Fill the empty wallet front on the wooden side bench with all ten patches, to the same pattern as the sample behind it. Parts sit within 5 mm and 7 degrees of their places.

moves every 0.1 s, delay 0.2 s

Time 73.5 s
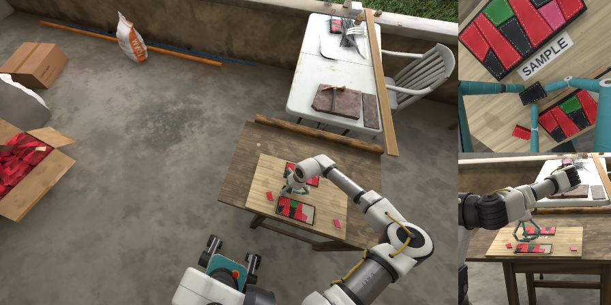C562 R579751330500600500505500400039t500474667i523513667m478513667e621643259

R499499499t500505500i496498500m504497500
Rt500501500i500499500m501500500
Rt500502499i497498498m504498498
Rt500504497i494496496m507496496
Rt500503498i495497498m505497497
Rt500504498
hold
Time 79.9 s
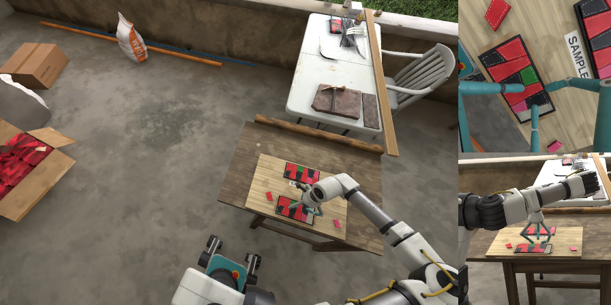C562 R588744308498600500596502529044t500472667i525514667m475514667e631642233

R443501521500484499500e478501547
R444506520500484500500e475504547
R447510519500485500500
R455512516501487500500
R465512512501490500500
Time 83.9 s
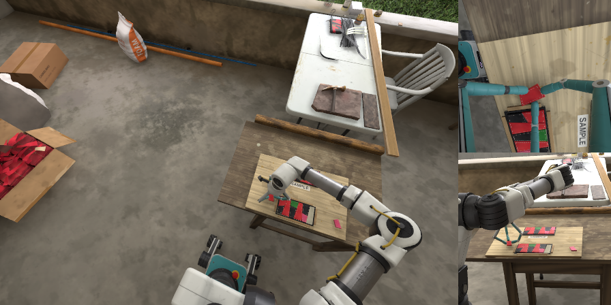C562 R555746320500600500587500549027t500480667i517510667m483511667e616643265

R522492483500550500500i494497497m506494496
R522492483500550500500t500506498m507493496
R522493484499551500500
R522495484499551500500t500507497i494496497m508493495
R522496484499551500500e513498475
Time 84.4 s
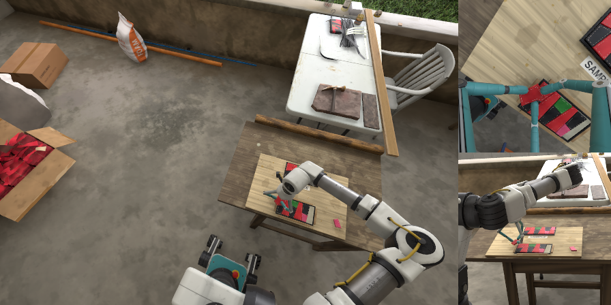C562 R564743314500600500598500478027t500479667i516510667m482510667e622640256

R522497484500551499500e512497475
R521497484500551499500e512498474
R522498484500551499500e511501474
R522499484499551500500e511502473
R522500484499551500500e510502473
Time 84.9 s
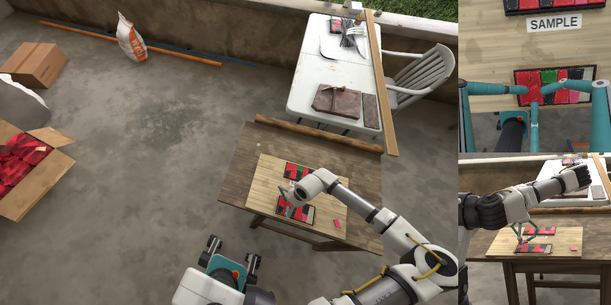C562 R574742307499600500553500415027t500479667i516510667m483510667e628639244

R522500484499551500500e510503472
R522501484500551500500e508504473
R522502484500551499500e509504471
R522503484500551499500e507505473
R521504484499551500500e507506472
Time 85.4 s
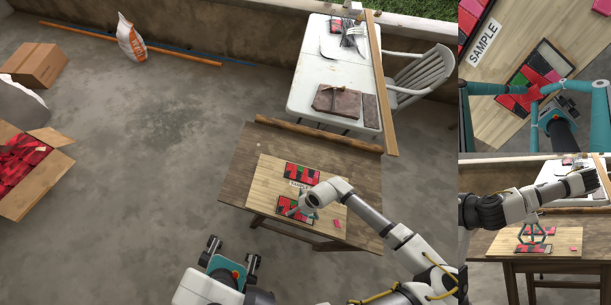C562 R585742300499600500478500403027t500479667i516510667m483510667e632639232

R522505484499550500500e505506475
R521507485499549500500e505506475
R520508486499547500500e504506477
R517507488500540500500e503505480
R513506490500531500500
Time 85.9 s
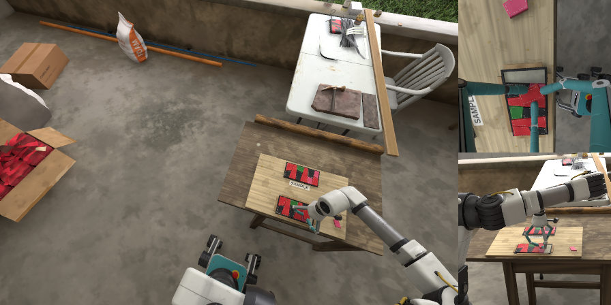C562 R595746293499600500412499452027t500479667i516510667m483510667e635642219

R508504493500520499500
R503503496500511499500
hold
R499500499500502500500
hold
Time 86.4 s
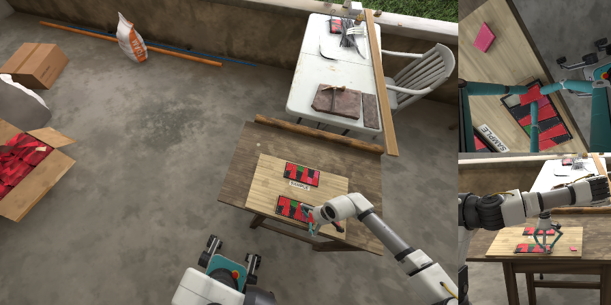C562 R599748290499600501402499481027t500479667i516510667m483510667e635643215

hold
R499498500
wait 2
R499500500500499499500i495497498m507492495
R498502500500499497500
R498503500
R498502500
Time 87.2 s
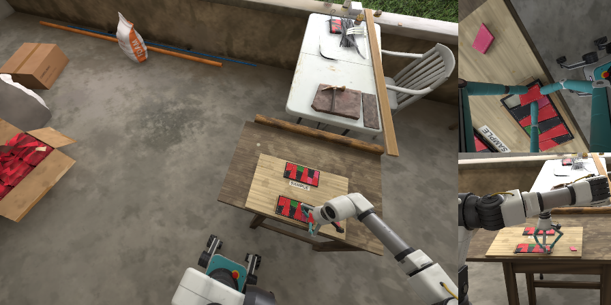C562 R599748290499600500402500481027t500479667i516510667m482510667e635643215

R498501500
R497501500
hold
R497500500
R498499500
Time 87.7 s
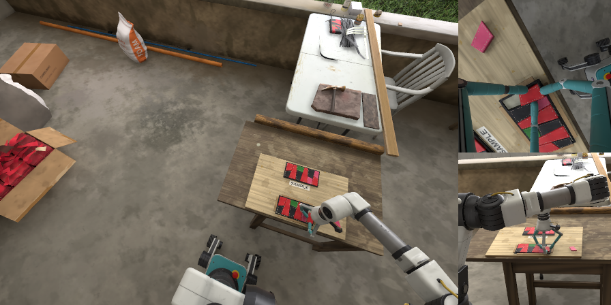C562 R599750290501600500402501481027t500479667i516510667m482510667e635643217

hold
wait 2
R499498500t500506497i497497499m505494497
Rt500502499i499499500m502498499
Rt500499500i501500500m499500500
R499497499t500498500i501501500m499501500
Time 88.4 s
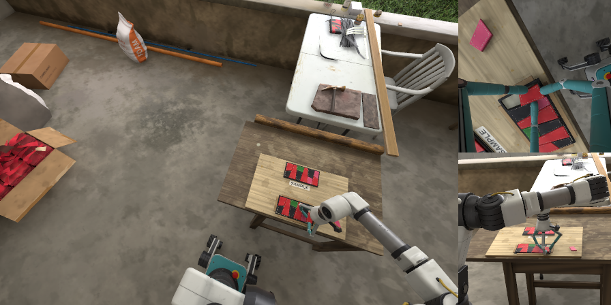C562 R599750291501600500402501481027t500479667i516510667m482510667e635643217

R499495499t500497500i502502500m498501500
R499492499t500495500i506504500m495503500
R502491499500499500500
R508491499500497500500t500498500
R520491496500493500500
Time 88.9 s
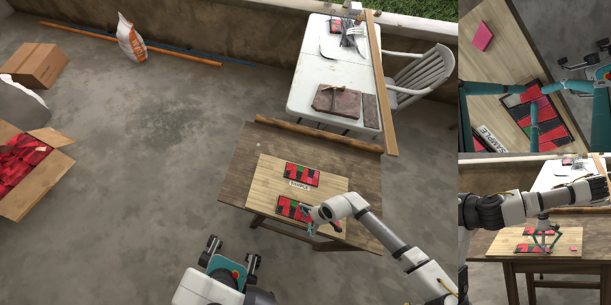C562 R599748291501600500402501481033t500475667i519511667m480511667e635643216

R533490494500489500500
R544492492500485501500
R549496491500483501500
R551502491499482500500e500503479
R548506491499483500500e500503484
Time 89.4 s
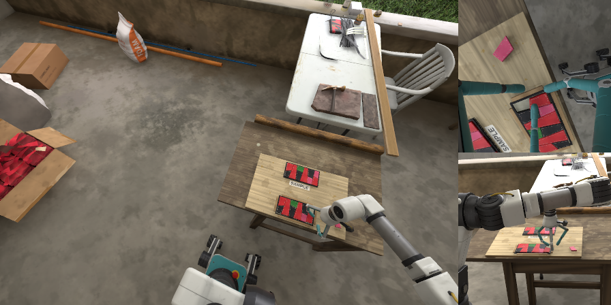C562 R611745289500600501406501467040t500473667i523514667m477513667e635644206

R541509493500485500500e500503489
R532510494500489500500
R521508497500493499500
R511505498500496499500
hold
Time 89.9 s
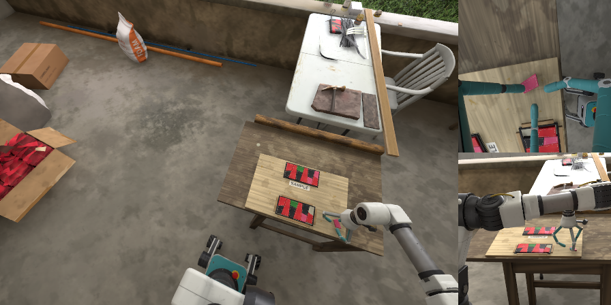C562 R629748285499600500415499447040t500473667i523514667m477513667e635644201

hold
hold
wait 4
R499502499t500505500i496497500m504498500
R499504499
R499504499t500505500i496497500m504498500
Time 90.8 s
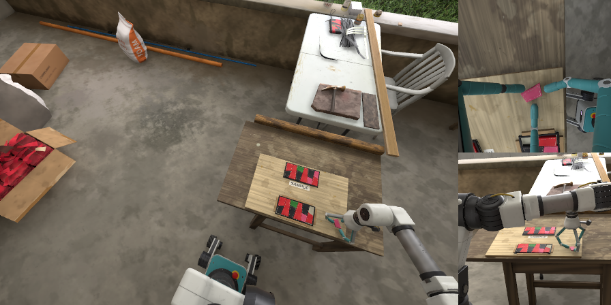C562 R632749285500600500417500444040t500473667i523514667m477513667e635645201

Rt500505500i496498500m504498500
Rt500505500i496498500m504498500
Rt500505500i496498500m504498500
Rt500501500i499500500m501500500
Rt500502498i497498498m503498498
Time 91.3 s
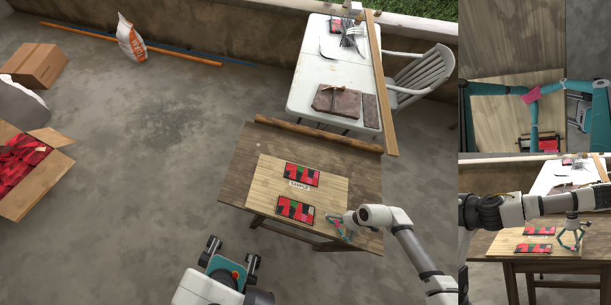C562 R632751284500600500417500444025t500482667i517510667m483510667e635645201

Rt500504497i494496496m506496496
Rt500506496i492495495m508495495
Rt500506497i493496496
Ri494496497
R498497500
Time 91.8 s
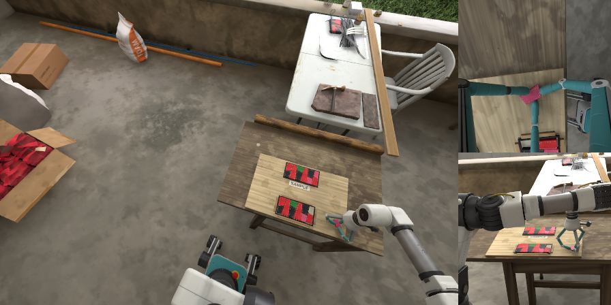C562 R632751284500600500417500444023t500483666i515509666m484510667e635645201

R498494500i494497497
R499490500
R499488499m505493497
R499490499
hold
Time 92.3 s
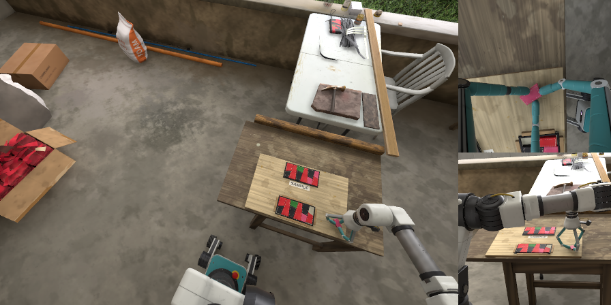C562 R632749284500600500417500444022t500483667i515508666m485511667e635645200

hold
hold
R496496501500501500500
R492493504500504500500
R481490510500509499500i495497498m506492496
R470489515500515499500
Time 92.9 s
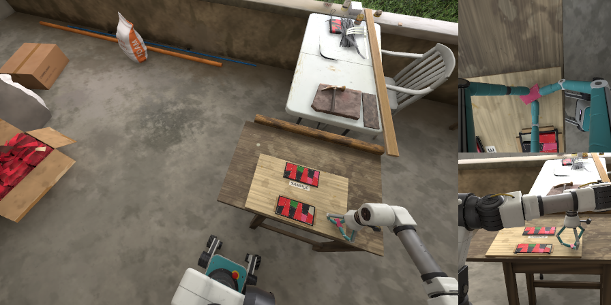C562 R631747285500600500416500445022t500483667i514509666m485510667e635644201

R460490520500520499500
R455494523500523500500e499493532
R454499524500523500500e498493536
R456503523500522500500e497495536
R462507519500519500500e497499531
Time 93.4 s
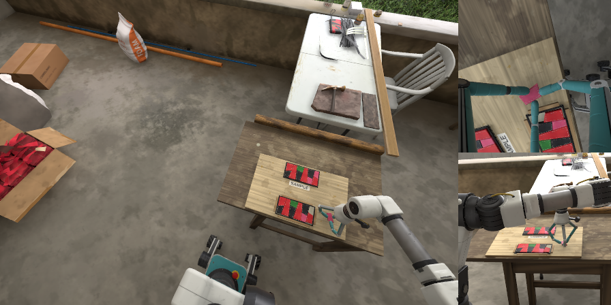C562 R617744293501600500405501469022t500482667i514508666m484510667e635642213

R470508515501515500500
R481507509501510500500
R489504505501506501500
hold
hold
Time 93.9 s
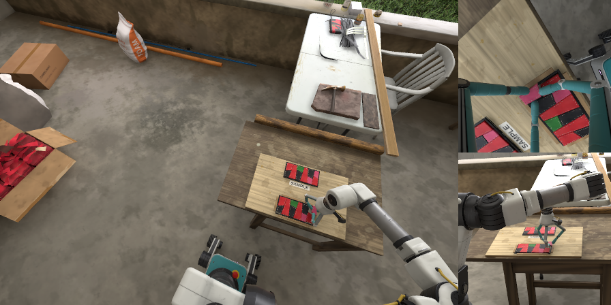C562 R605747300501600500400501492022t500482667i514508666m484510667e634642223

R499499499500500500500i496498498m506492496
hold
hold
hold
hold
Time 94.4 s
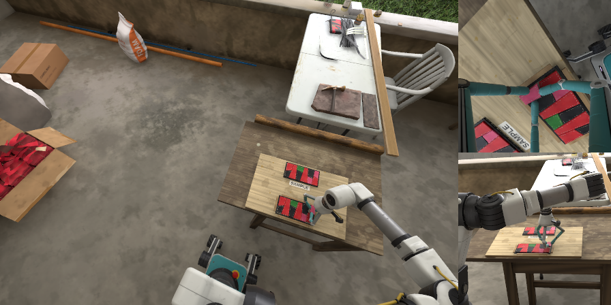C562 R604748301500600500400500494022t500482667i514509666m484510667e634642223

R498500500500500497500
R497502499500499496500
R497502499500499496500
R498502499i497498499m505492496
R497501498
R496501498
R496500498
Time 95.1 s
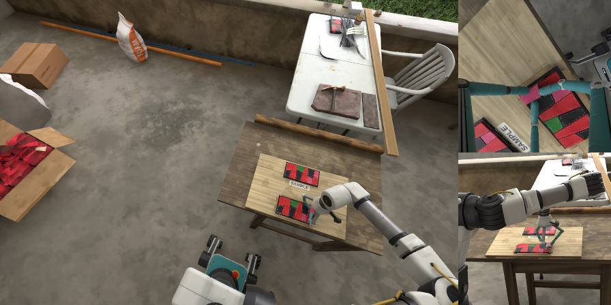C562 R603749301504600500400504493022t500482667i514509666m484509667e634642225

hold
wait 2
Rt500503498i499499499m503496498
R499498500t500501500i499500500m501500500
Rt500499500i501501500m499501500
R499497500t500498500i502501500m498501500
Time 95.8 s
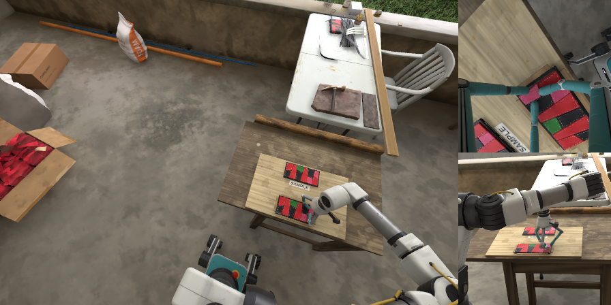C562 R603750300504600500400504493022t500482667i513508667m484509667e634642225

R499495499t500497500i503501500m497501500
R498492499t500493500i508504500m494503500
R497491499500497500500t500490500i510506500m492505500
R495491498500492500500
R491489495500480500500i505502500
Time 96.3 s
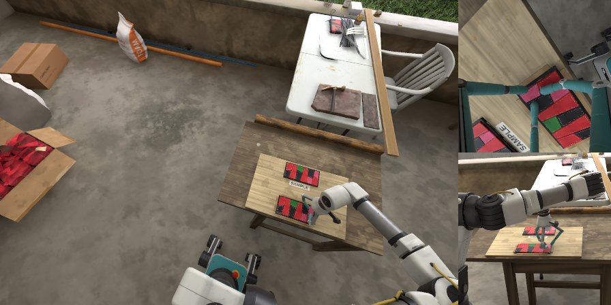C562 R603749300504600500400504493030t500478667i517510667m480511667e634642225

R486485493499468500500e501494494
R481482491498457500500e501493495
R478481490498451501500e500493496
R477483489498448501500e501495494
R478483489498448501500e500495496
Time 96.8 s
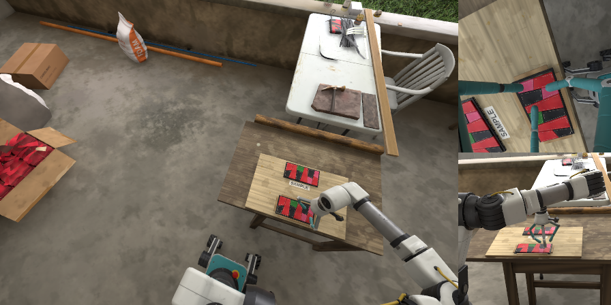C562 R598743298504600501409504460047t500470667i526515667m474515667e634640223

R477485488498448501500e500496497
R477486489499447501500e500496497
R477487489499447501500
R478489489499448501500
R478490490499449501500
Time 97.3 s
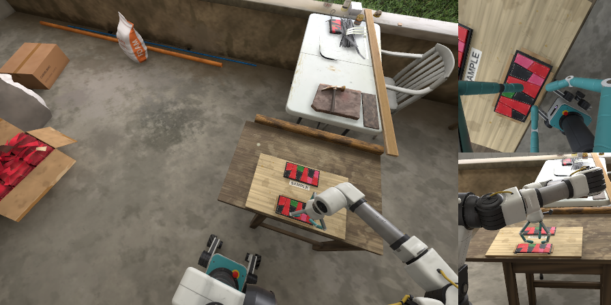C562 R588736293502600501473501404047t500470667i526515667m474515667e634637222

R479492489499452501500e500499500
R482494491500459501500e500498499
R486496493500468500500e500499500
R490498495500479500500
R494499497500488500500
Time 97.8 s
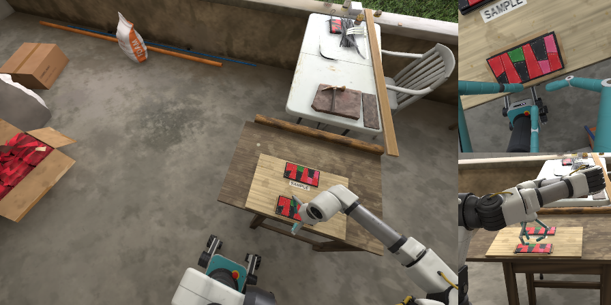C562 R580733289500600501539500408047t500470667i526515667m474515667e633636223

hold
hold
hold
hold
hold
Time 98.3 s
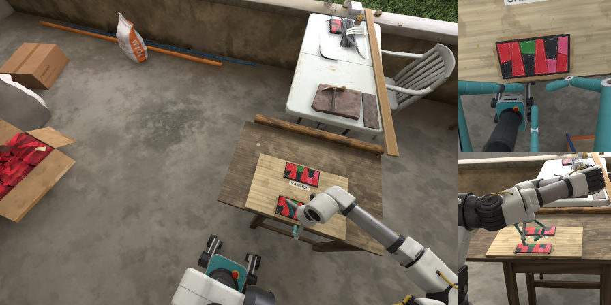C562 R577733288500600501557501418047t500470667i526515667m474515667e633636223

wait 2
R501497498t500499512i504503515m495502515
R504493496t500481530i510506531m490506530
R511483492t500482528i506504526m494504525
R519473487t500489515i512507515m488507515
R526465482t500488505i514508505m486508505
R529461479499500500500t500484502i518510503m482510503e503499451
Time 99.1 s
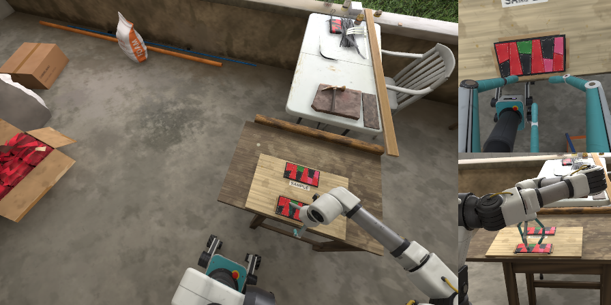C562 R580729286500600501557501418074t500452697i536521696m464521696e634635220

R531459479t500481501i517510501m484509501
R531458480t500483500i516509500m484509500
R530460480t500483499i515509499m485509499
R528462481t500483499i515509499m485509499
R524468483t500484500i515508500m485508500
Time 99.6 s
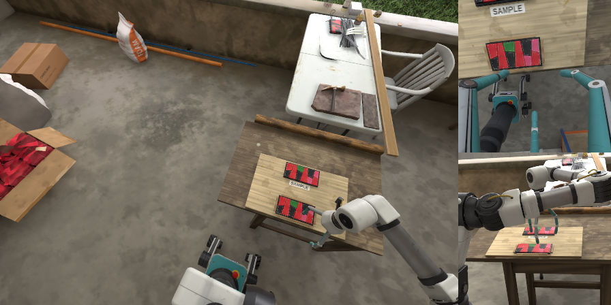C562 R594712278499600501557501418132t500427700i563536700m438536700e635636200

R518474487t500485500i514508500m486508500
R511483492
R505490496t500496500i503502500
R501495498
hold
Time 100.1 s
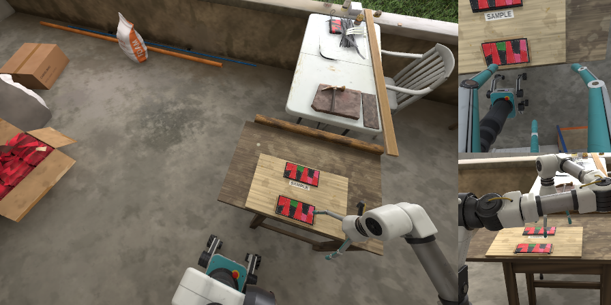C562 R603701272500600500557501418175t500404699i584548700m416548699e633639189

hold
hold
hold
hold
hold
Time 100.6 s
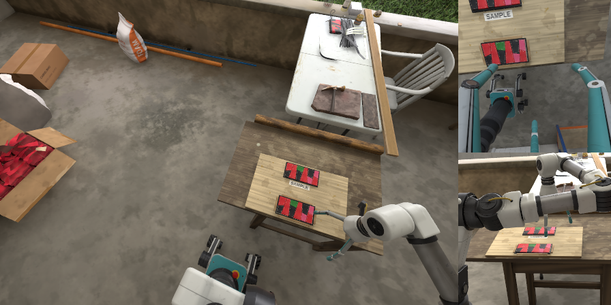C562 R603700272500600500557500418175t500404699i584548700m416548699e633639189

hold
hold
hold
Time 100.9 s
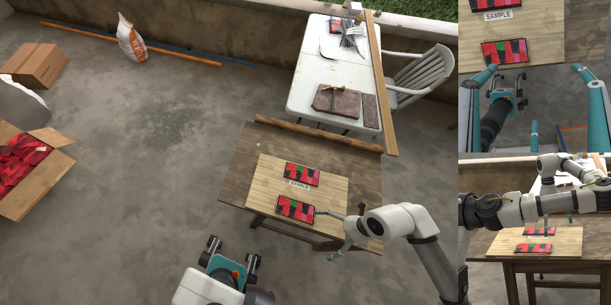C562 R603700272500600500557500418175t500404699i584548700m416548699e633639189

hold
hold
hold
hold
hold
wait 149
done
